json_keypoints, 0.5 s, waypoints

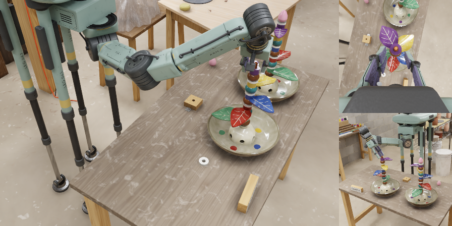R 798 94 355, -10 48 -87, 98 21 0, 46. Base. Camera 1083 -851 998, -40 63 -67, 84 55 0
{"arm": {"points": [810.0, 36.5, 459.2, 765.8, 87.7, 354.8, 830.3, 101.2, 354.9]}, "base": [0.0, 0.0, 0.000]}

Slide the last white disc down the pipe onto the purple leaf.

{"arm": {"points": [765.9, -68.2, 330.2, 725.5, -27.3, 218.9, 797.0, -20.0, 218.8]}}
